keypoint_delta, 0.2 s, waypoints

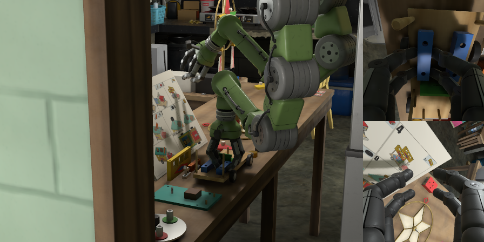R 21 413 2093, -54 71 46, -14 -61 78, 29, tips 18 -23 147, 18 22 146, -18 23 147, -18 -23 146. L 131 630 1726, 0 100 0, -92 0 40, 17, tips 18 17 146, 18 -15 146, -18 -16 146, -18 16 146. Base. Camera 677, 0 27 96, 100 1 0

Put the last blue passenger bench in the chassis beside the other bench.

R500500500500500501500500501i500500500m500499500r500500500 L500502500495499501503499497t500502500i500499500m500499500r500502500 B500500500
